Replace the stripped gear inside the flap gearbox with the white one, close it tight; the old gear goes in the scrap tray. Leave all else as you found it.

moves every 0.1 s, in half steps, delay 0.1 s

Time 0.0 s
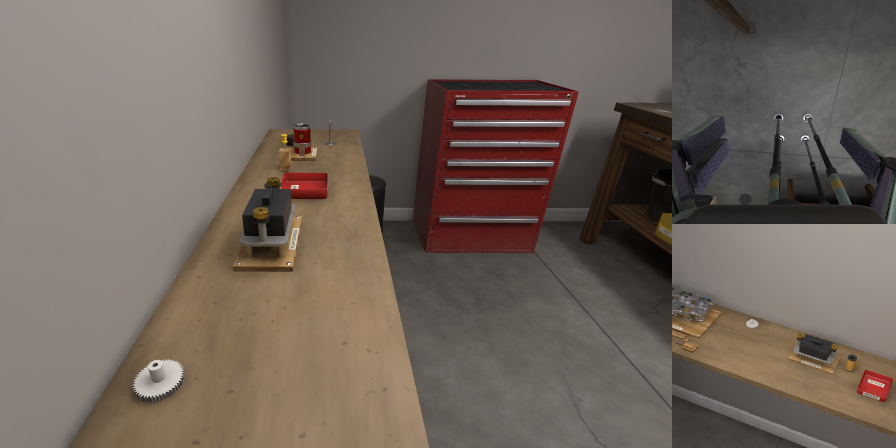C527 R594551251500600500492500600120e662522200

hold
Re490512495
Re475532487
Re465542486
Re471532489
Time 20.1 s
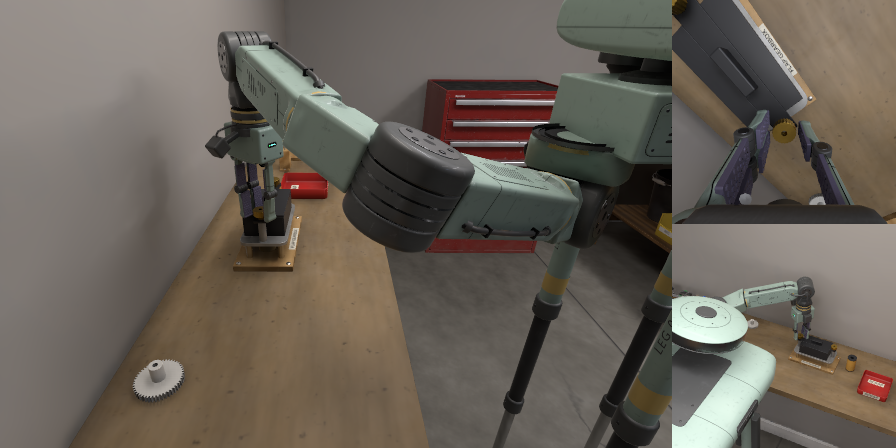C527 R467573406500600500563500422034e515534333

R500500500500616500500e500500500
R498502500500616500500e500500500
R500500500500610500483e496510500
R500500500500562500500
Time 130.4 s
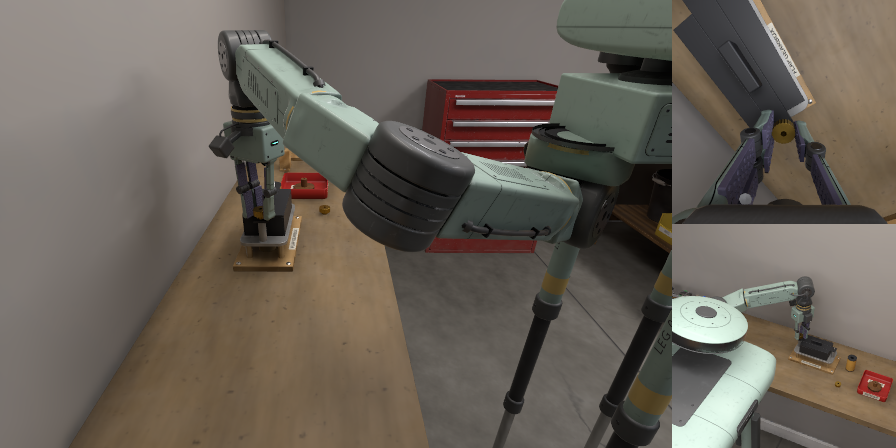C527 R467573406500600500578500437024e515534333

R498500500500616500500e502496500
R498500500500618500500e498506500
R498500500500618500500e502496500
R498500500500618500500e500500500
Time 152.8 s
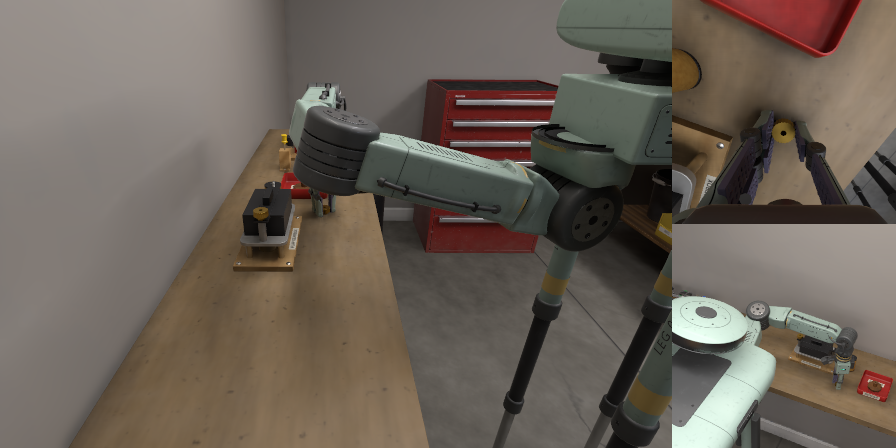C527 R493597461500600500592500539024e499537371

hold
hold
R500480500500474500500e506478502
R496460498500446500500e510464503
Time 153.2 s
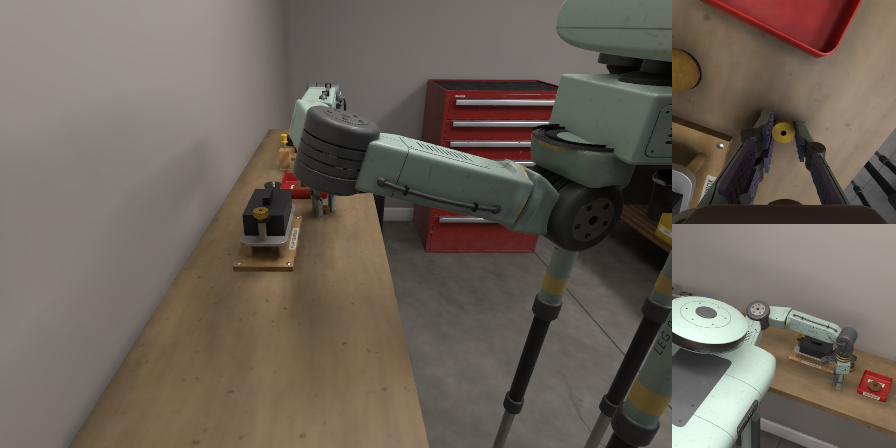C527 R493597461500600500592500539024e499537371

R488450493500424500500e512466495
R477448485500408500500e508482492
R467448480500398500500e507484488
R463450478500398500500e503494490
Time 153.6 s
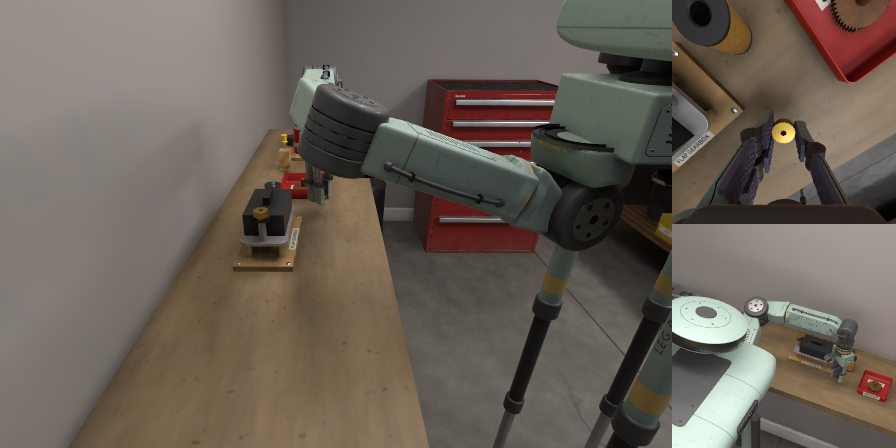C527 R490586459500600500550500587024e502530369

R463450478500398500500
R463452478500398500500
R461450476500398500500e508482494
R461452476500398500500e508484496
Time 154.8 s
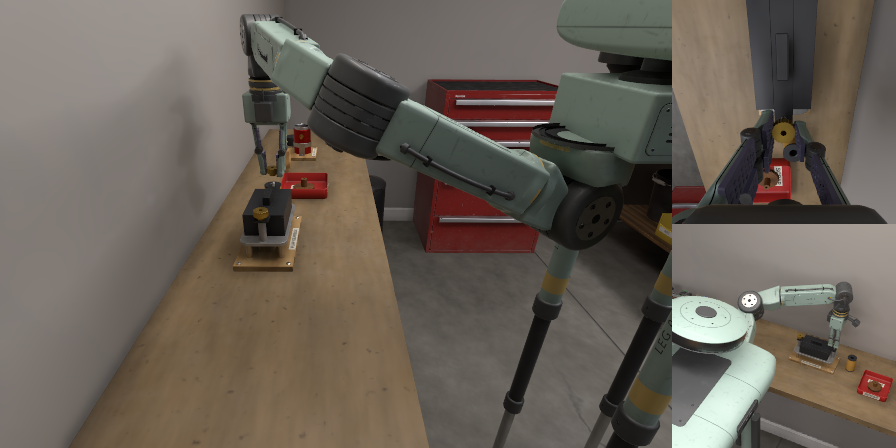C527 R466568445500600499400500494024e506523365

hold
R500500502500500500500
hold
hold
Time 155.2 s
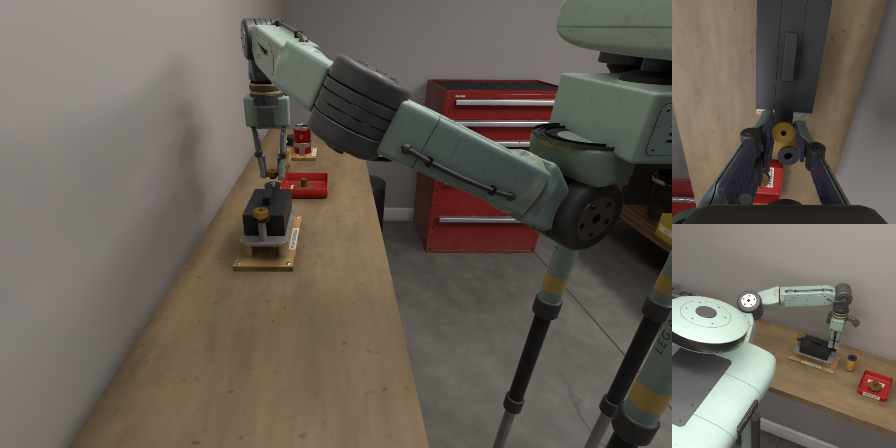C527 R467569445500600500400500492024e506523365

R500506500
R500514500
R500520500
R500518500e500502496
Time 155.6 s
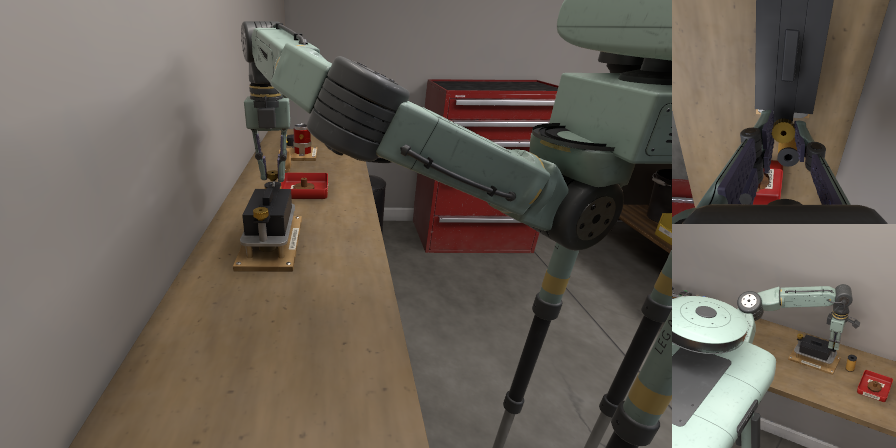C527 R467570445500600500400500492024e505523365

R500510500e502498498
hold
hold
hold
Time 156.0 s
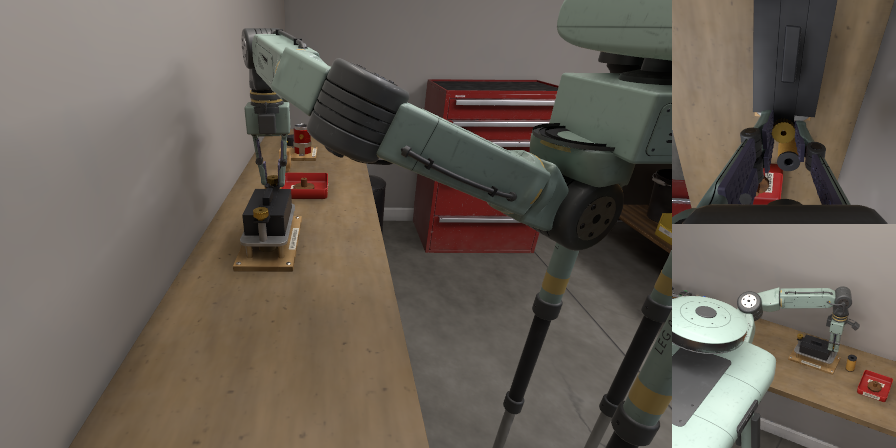C527 R467572445500600500400500492024e505524364

R500502500500550500500
R500502500500600500500e490526499
R500502500500616500500
R500502500500618500500e490526499
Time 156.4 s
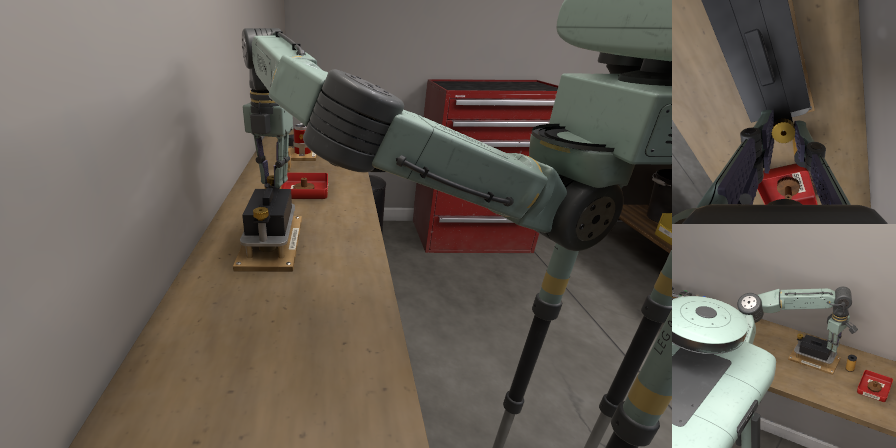C527 R467572445500600500408500539024e504526364

R500502500500618500500
R500502500500618500500e490524503
R498502500500616500500
R498502500500618500500e494520500
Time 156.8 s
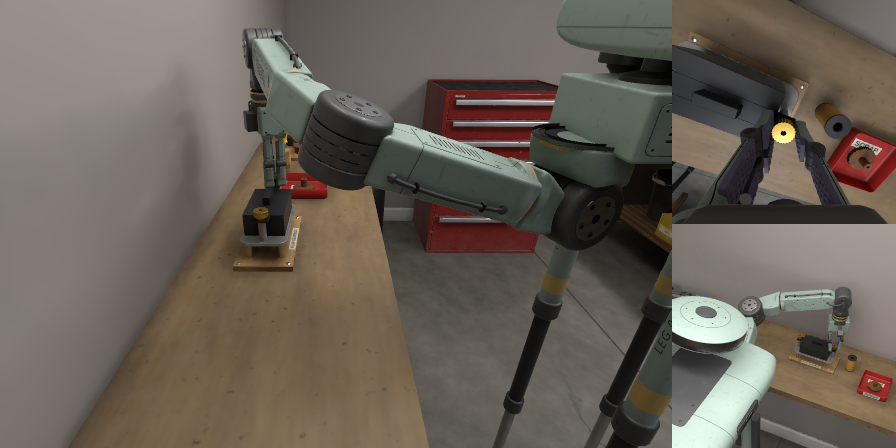C527 R467573445500600500472500596024e502532364

R498502500500618500500
R498502500500616500500e500500500
R498502500500618500500e502492500
R498502498500618500500
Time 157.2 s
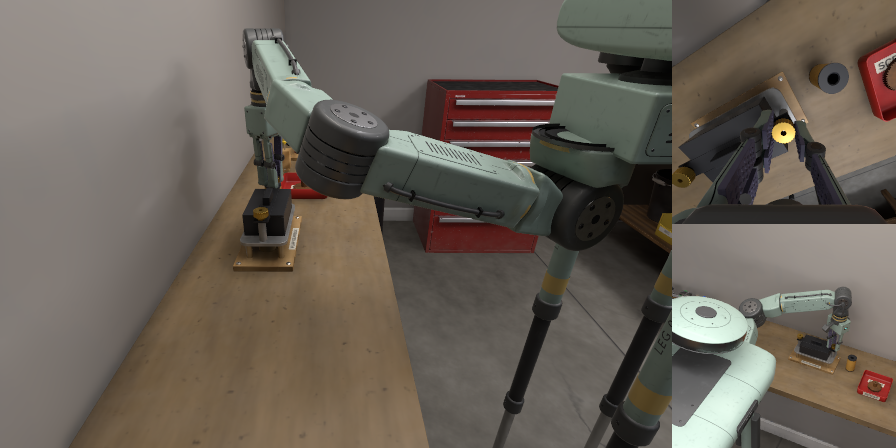C527 R467573445500600500558500582024e501535365

R498502500500616500500e500504498
R498502500500618500500e504490498
R498502500500618500500e500500500
R498502500500616500500e498506500
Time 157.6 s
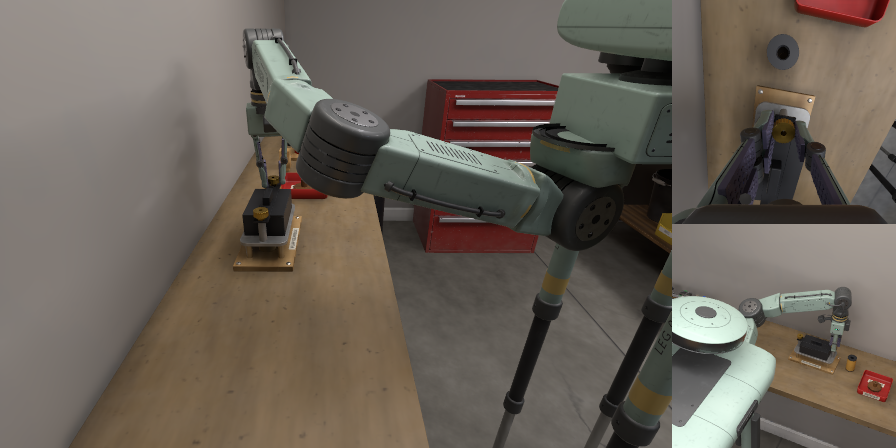C527 R467573445500600500600500506024e501535365

R498502500500618500500e502494498
R498502500500618500500e500500500
R498502500500616500500e496512502
R498502500500616500500e502496500
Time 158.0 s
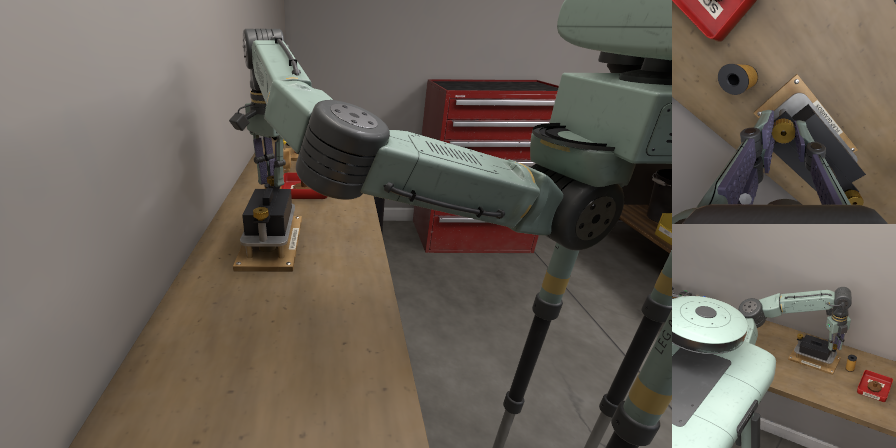C527 R467573445500600500568500426024e501535365

R498502500500620500500e502492500
R498502500500618500500e498506500
R498502500500620500500e500498500
R498502500500618500500e502494500
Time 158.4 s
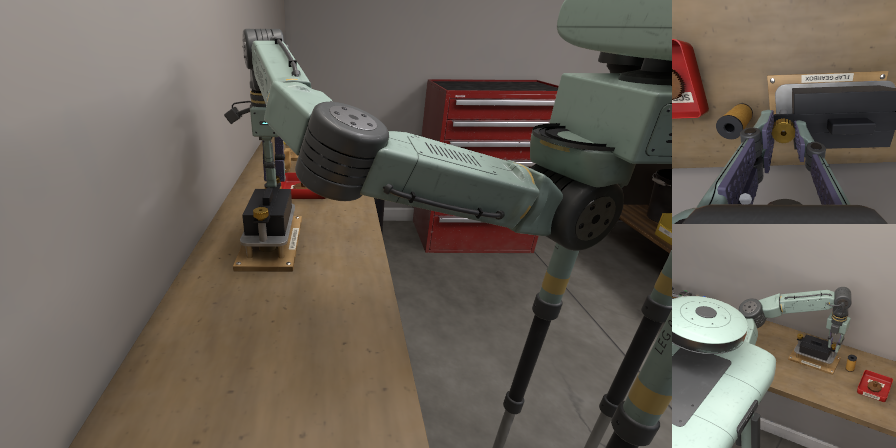C527 R467573445500600500485500401024e501536365

R500502500500616500500e498506500
R500502500500608500500
R500502500500568500500e496510502
R500502500500524500500
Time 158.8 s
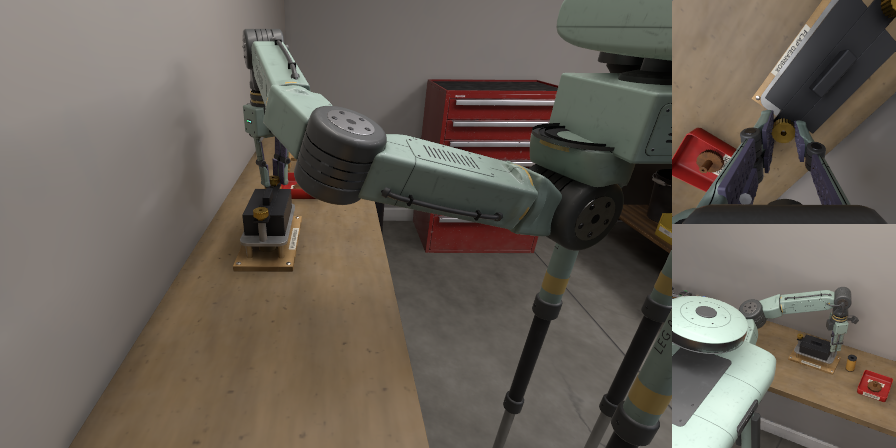C527 R467573445500600500417500444024e500537365

R500502500500504500500
hold
R500502500500492500510
R500502500500450500500
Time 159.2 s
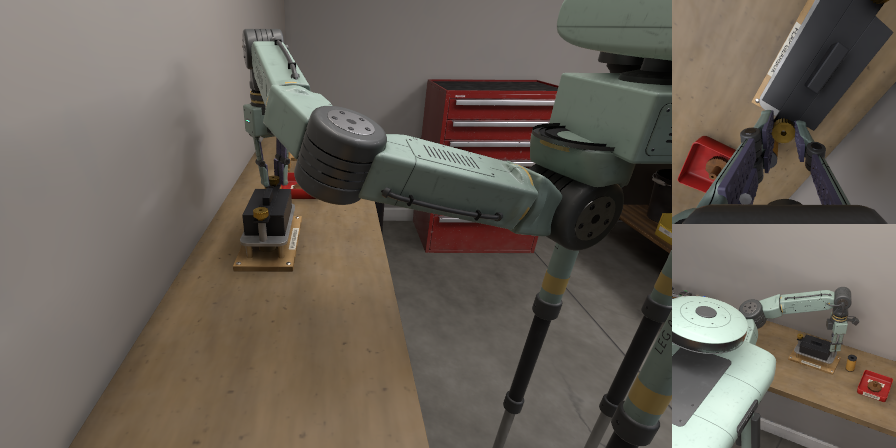C527 R467573445500600500415500447024e500537365

R500502500500406500500e506484498
R500500500500386500500
R500498500500382500500e508474500
R500500500500384500500
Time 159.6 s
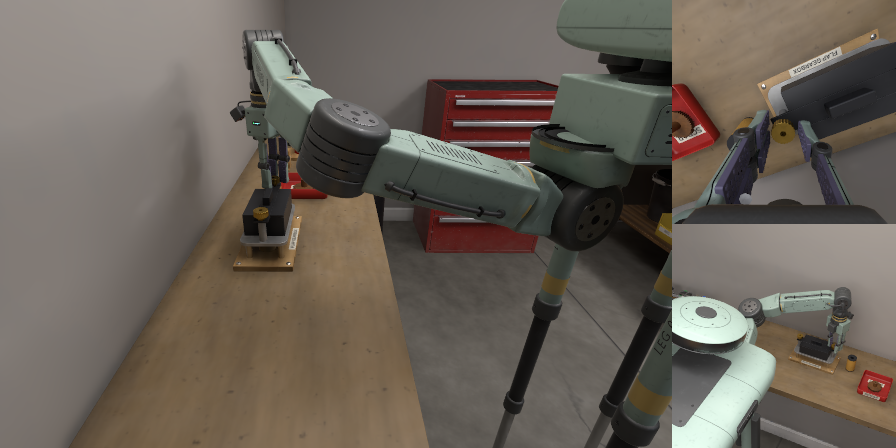C527 R467573445500600500469500405034e501534364

R500500500500380500500e510472497
R500500500500382500500
R500498500500382500500e512472499
R500500500500384500500
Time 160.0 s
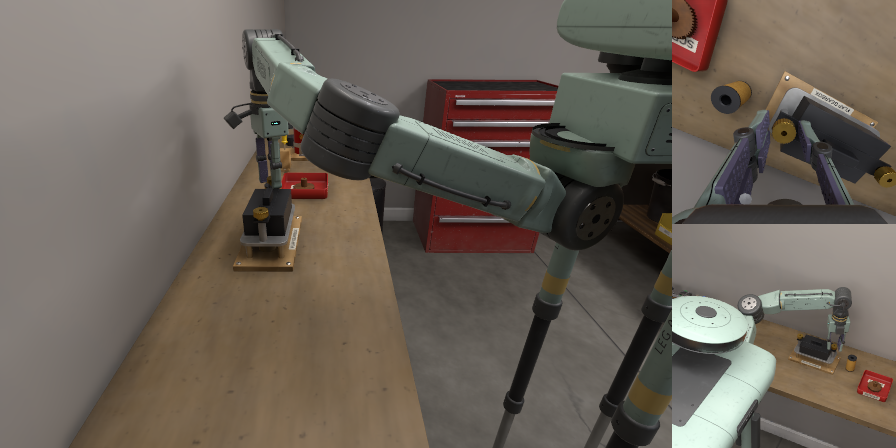C527 R467573445500600500555500416034e503529364

R500498500500382500500e504490500
R500500500500380500500
R500500500500380500500e500502498
R500500500500382500500
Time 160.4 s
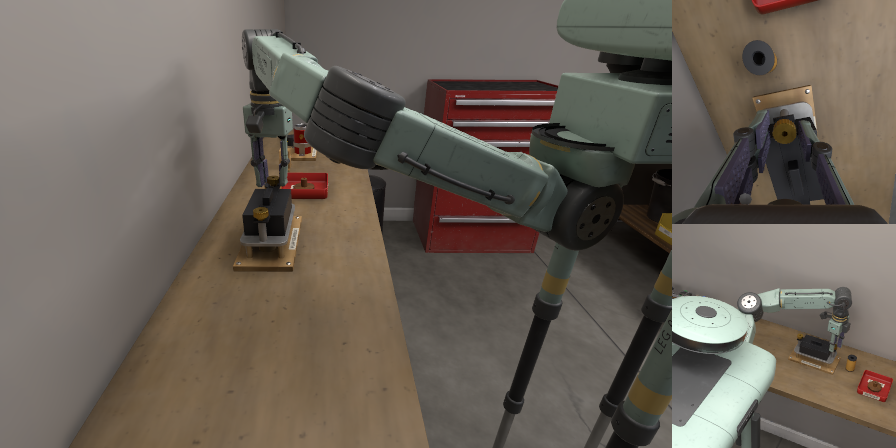C527 R466573445500600500600500490034e505526364

R500500500500382500500
R500498500500380500500e500504498
R500498500500384500500
R500502500500380500500e498506498
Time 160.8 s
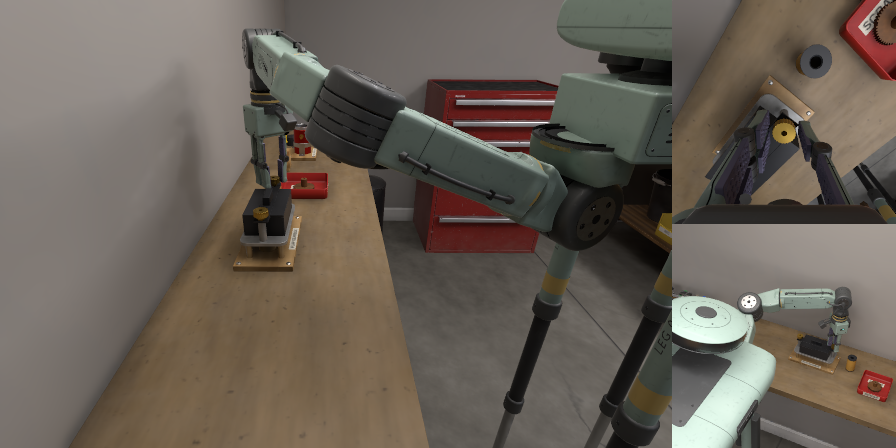C527 R467573445500600500570500571034e505525364

R500500500500382500500
R500500500500382500500
R500500500500384500500e500502500
R500500500500382500500
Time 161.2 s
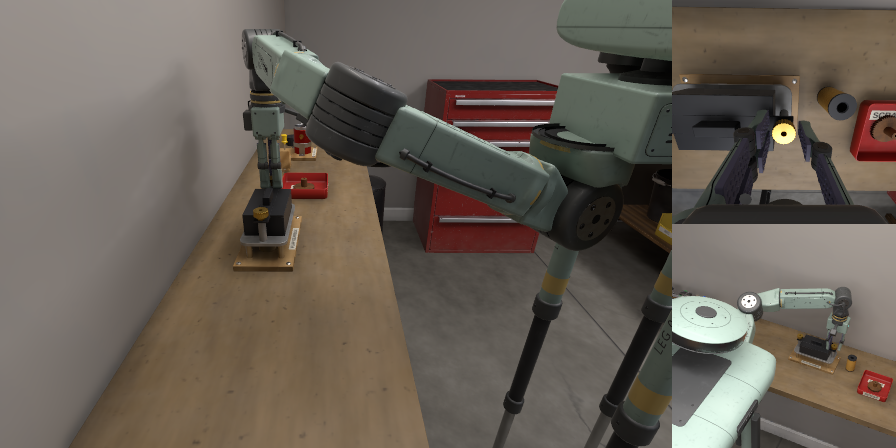C527 R467573445500600500488500599034e505525364

R500500500500382500500e498506498
R500498500500382500500
R500500500500390500483
R500500500500438500500
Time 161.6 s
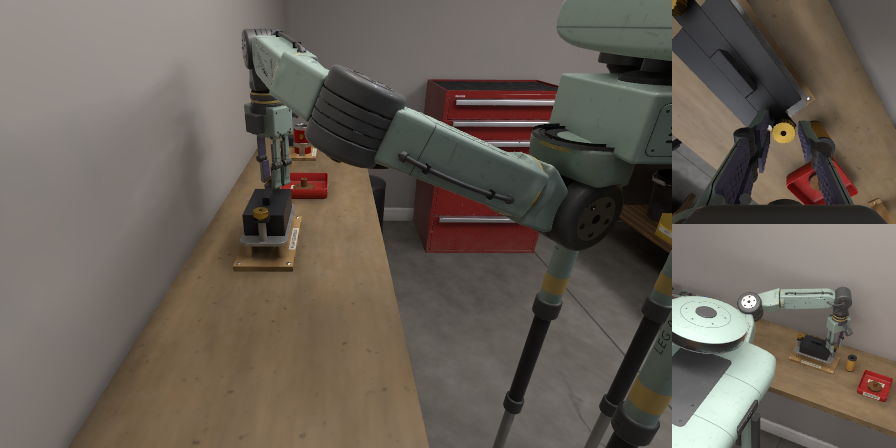C527 R467573445500600500415500553034e505525364

R500500500500494500500
R500500500500554500500
R500500500500596500500e490524499
R500500500500612500500
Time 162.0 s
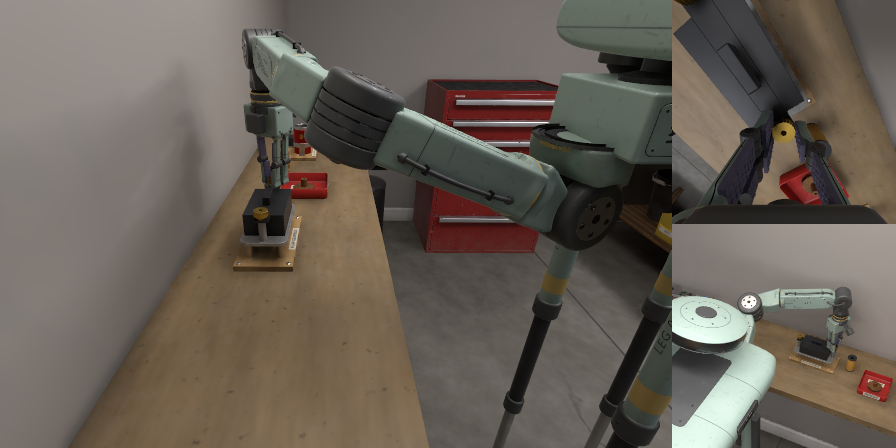C527 R467573445500600500422500562024e505526364

R500500500500616500500e492522498
R500500500500616500500
R500500500500620500504e492524500
R498500500500618500500
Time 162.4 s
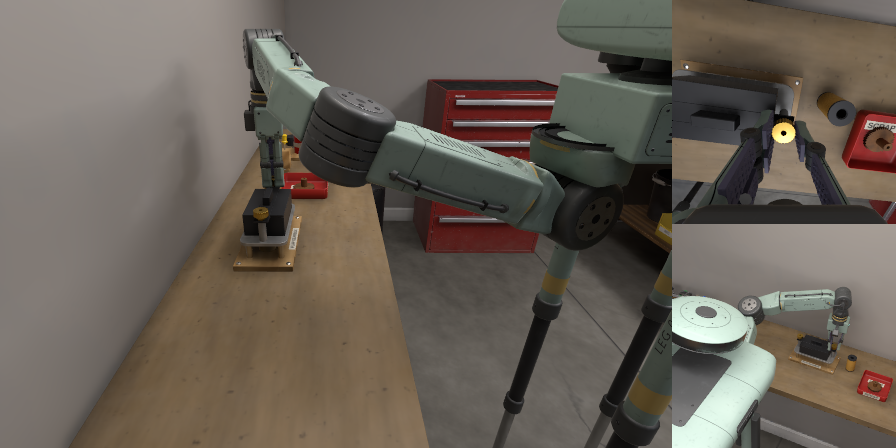C527 R467573445500600500498500600024e502531364

R498500500500616500500e492522502
R498500500500618500500e494516502
R498500500500618500500e502494500
R498500500500618500500e502494500
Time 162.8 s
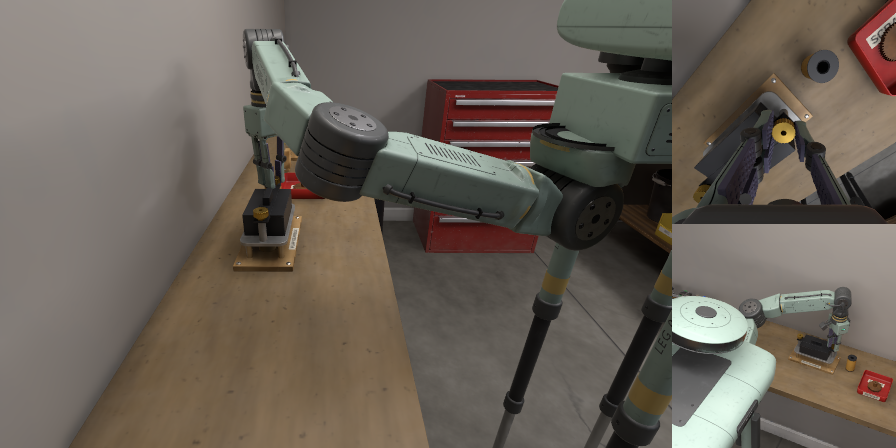C527 R467573445500600500576500565024e501536365

R498500500500616500500
R498500500500616500500e500498502
R498500500500618500500e504486500
R498500500500618500500
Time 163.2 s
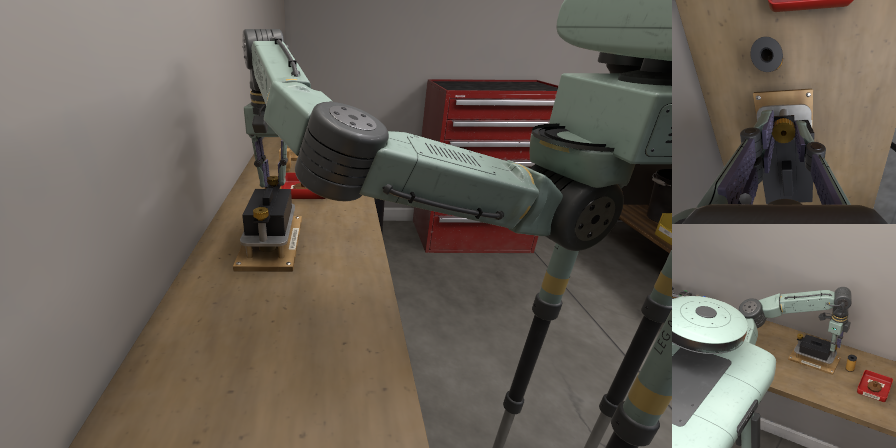C527 R467573445500600500598500483024e501535365

R498500500500618500500e498506500
R498500500500616500500e504488500
R498500500500618500500e502494500
R498500500500618500500e498508500
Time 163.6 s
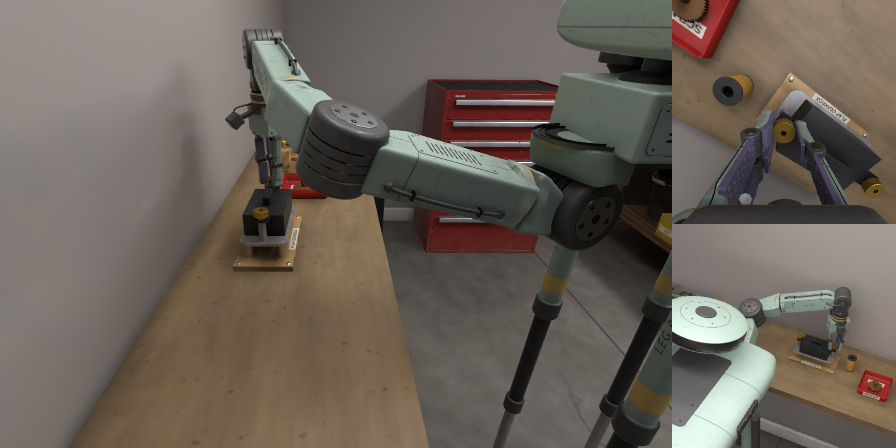C527 R467573445500600500549500413024e501535365

R500500500500616500500e502494500
R500500500500618500500e502494500
R500500500500616500500e498508500
R500500500500620500500
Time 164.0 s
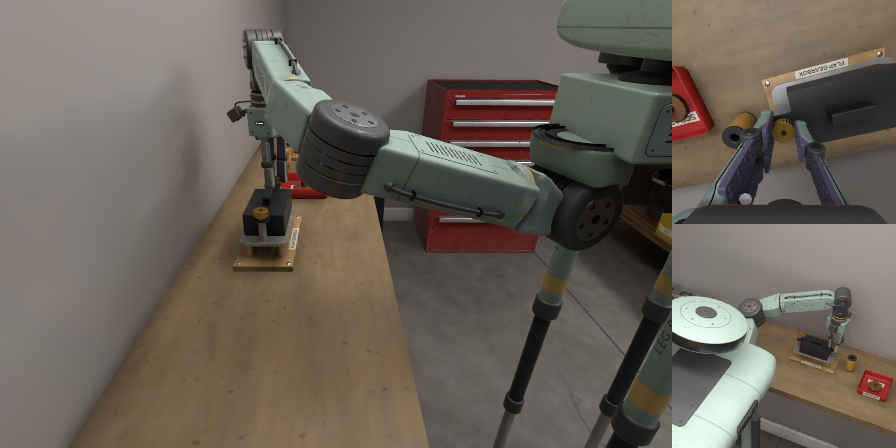C527 R467573445500600500463500407024e501535364

R500500500500608500500e494516504
R500500500500570500500
hold
R500500500500504500500
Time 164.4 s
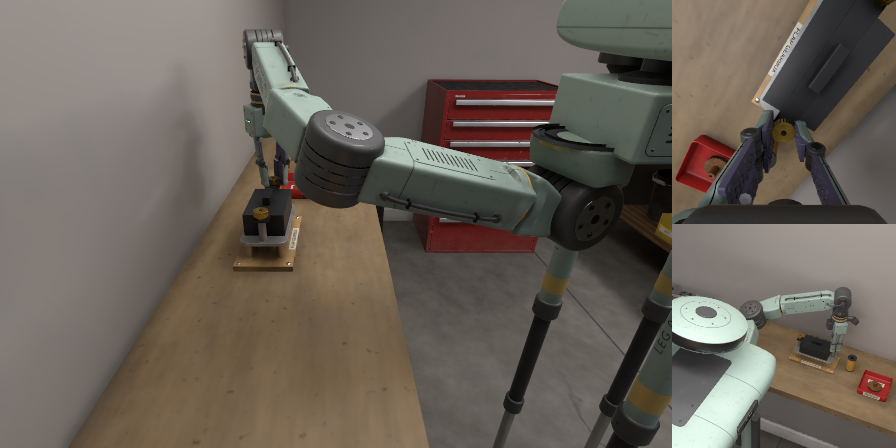C527 R467573445500600500415500447024e500538365

hold
hold
R500500500500450500510
R500500500500400500500e506484496
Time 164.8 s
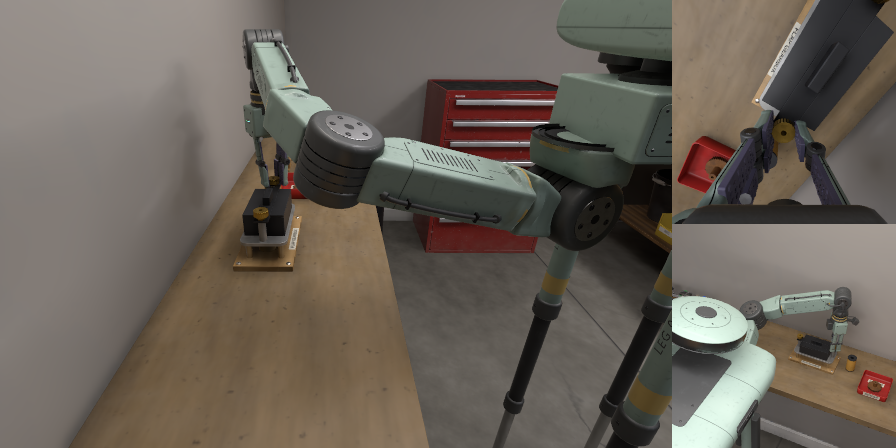C527 R467573445500600500417500444024e500538365

R500500500500382500500
R500498500500384500500e508478496
R500500500500380500500
R500500500500380500500e510472497
